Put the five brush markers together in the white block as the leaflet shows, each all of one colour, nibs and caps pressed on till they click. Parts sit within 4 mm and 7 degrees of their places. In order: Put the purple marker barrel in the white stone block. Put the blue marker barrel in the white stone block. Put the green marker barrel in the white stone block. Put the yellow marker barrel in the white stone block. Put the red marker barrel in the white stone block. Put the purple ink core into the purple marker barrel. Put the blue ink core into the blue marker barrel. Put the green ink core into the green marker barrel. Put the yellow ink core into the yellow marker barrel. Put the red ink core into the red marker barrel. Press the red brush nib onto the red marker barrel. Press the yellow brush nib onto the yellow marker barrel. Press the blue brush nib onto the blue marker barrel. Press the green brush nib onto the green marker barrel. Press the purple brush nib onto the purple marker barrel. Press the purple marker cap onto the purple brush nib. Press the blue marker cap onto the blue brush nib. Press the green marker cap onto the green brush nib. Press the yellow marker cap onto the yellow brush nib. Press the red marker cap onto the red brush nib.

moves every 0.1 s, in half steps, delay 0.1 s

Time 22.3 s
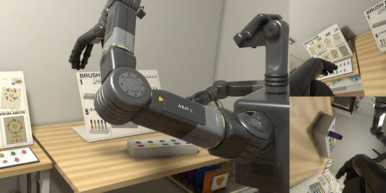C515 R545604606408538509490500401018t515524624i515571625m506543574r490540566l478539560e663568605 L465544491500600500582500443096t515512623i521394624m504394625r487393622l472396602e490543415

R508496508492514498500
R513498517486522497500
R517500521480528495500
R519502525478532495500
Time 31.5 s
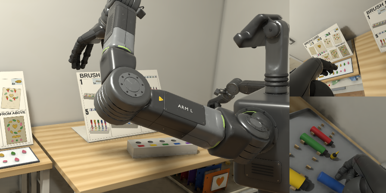C515 R597630671500600500444500583018t515524624i516570625m506544567r490541558l478541553e670570601 L465544491500600500582500443096t515512623i521394624m504394625r487393622l472396602e490544415

Rm500500502
R500494496m500500502r500500502l500500502
R502490496m500500502r500500502
R502480498r500500502
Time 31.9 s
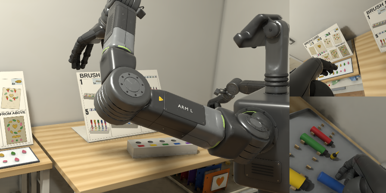C515 R597630671500600500444500583018t515523624i515571625m506543572r490540564l478540557e670570601 L465544491500600500582500443096t515512623i521394624m504394625r487393622l472396602e490544415

R500472498498500502500m500501502r500500502l500500502
R500464498494500508500
R504466500489500517500
R506476500485500525500l501499501
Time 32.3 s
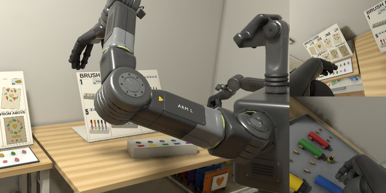C515 R597624671496600497444500583019t515523624i515571625m507544574r490540566l478540559e671571600 L464544491500600500582500443096t515512623i521394624m504394625r487393622l472396602e490544415

R506486500480498529500
R506492502478498531500
R506492502478500531500
R506492502478500533500
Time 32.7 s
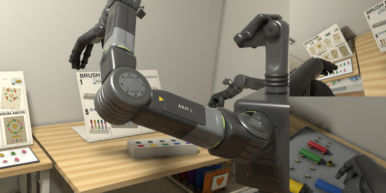C515 R597622671475595482444501583019t515523624i515571625m507544574r490540566l479539560e672572599 L465544491500600500582500443096t515512623i521394624m504394625r487393622l472396602e490544415

R504496502480500531500
R504500502480500531500
R504504502483500525500
R502508502489500517500
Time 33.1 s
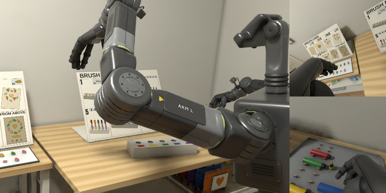C515 R597622672455584469443500582019t515523624i515571625m507544574r490540566l479539560e671572600 L465544491500600500582500443096t515512623i521394624m504394625r487393622l472396602e490544415

R500508500493500510500
R500504498
hold
hold
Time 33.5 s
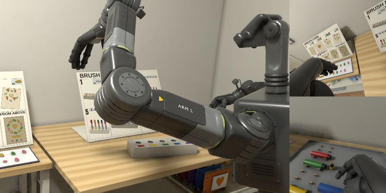C515 R597623672450580465443500582019t515523624i515571625m507544574r490540566l479539560e669570601 L465544491500600500582500443096t515512623i521394624m504394625r487393622l472396602e490544415

R502508496500498500500
R502520496500496500500
R502528496502496500500
R500528498t500502500i500497500
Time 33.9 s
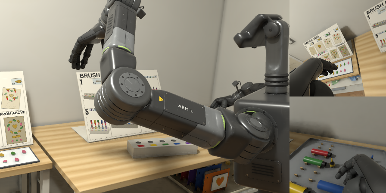C515 R597626672451580465442500581019t515523624i515571625m507544574r490540566l479539560e668569602 L465544491500600500582500443096t515512623i521394624m504394625r487393622l472396602e490544415

R500520498t500505500i500495500
R500512498i500495500
R500504498500500500500t500504500i500495500
Rt499504500i500495500
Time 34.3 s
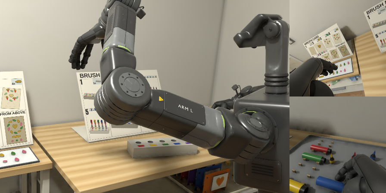C515 R597630672451580465441500581013t516527624i515566626m507544574r490540566l479539560e666569603 L465544491500600500582500443096t515512623i521394624m504394625r487393622l472396602e490544415

Rt499504500i500495500
Rt499504500i500494500
Rt499501499i500497499
Rt500508498i501491497m500500498r500500499l500500499
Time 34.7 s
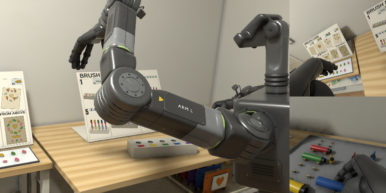C515 R597630672451580465441500581009t516529625i515562626m507544574r490540566l479539560e666568603 L465544491500600500582500443096t515512623i521394624m504394625r487393622l472396602e490544415

Rt500515495i502485494m500500497r500500497l501500497
R502496496t501519494i503483494m500500497
R500486496m500500497r500500497l501501497
R498468494506494502500t500516495i502486495m500500497r500500497l501500497
